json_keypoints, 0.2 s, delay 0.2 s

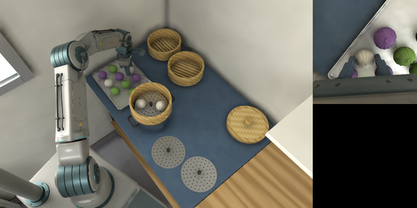R 613 294 24, 0 0 -100, -88 -48 0, 46. Camera 67 -350 1042, 38 34 -86, 59 -81 -5
{"arm": {"points": [612.3, 294.0, 144.2, 642.0, 309.5, 24.3, 583.5, 277.8, 24.2]}}

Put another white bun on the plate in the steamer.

{"arm": {"points": [612.3, 293.5, 140.0, 640.6, 308.2, 20.1, 585.3, 278.3, 19.9]}}
